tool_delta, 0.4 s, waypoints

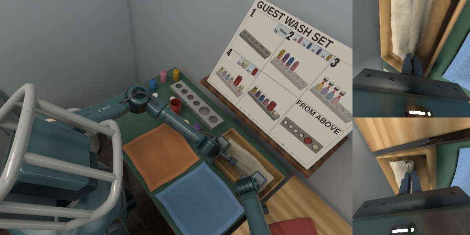R 340 899 330, 44 83 35, -66 56 -51, 6. L 230 898 473, 44 83 35, -66 56 -50, 5. Base. Camera 939, 3 81 59, 100 -4 0

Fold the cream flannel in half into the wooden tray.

R500502499497500500499 L500502499497501500495 B500500500
